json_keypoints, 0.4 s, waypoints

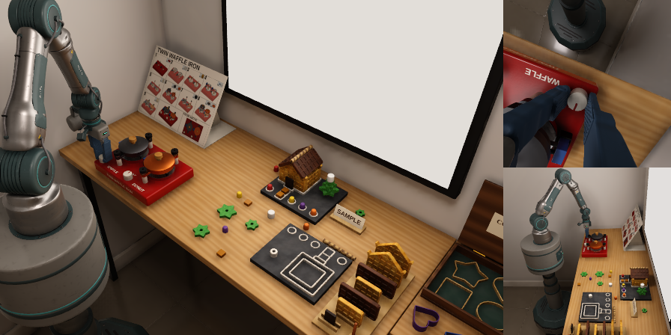R 356 288 63, 0 0 -100, -19 98 0, 30. Base. Camera -185 -1105 1139, 53 56 -63, 73 -68 0
{"arm": {"points": [356.3, 288.0, 182.8, 360.4, 263.6, 62.8, 351.2, 312.2, 62.8]}, "base": [0.0, 0.0, 0.000]}

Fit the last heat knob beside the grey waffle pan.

{"arm": {"points": [355.4, 287.3, 167.1, 358.8, 269.2, 47.0, 351.8, 306.0, 47.1]}}
